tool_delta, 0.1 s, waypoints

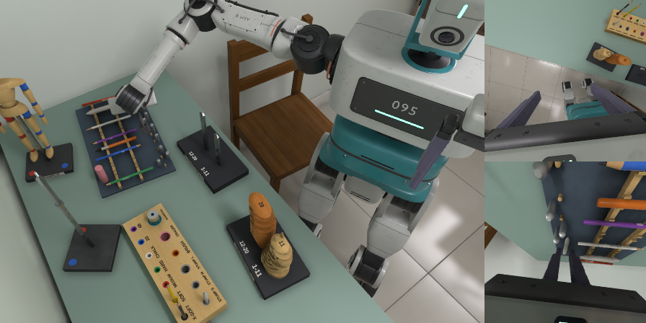R -350 840 872, -24 71 67, -94 1 -34, 21. L 330 466 283, 0 100 0, -86 0 51, 128. Base. Camera 884, 0 80 60, 100 0 0

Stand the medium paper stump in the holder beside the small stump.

R507500511499501500500 L500500500 B500500500
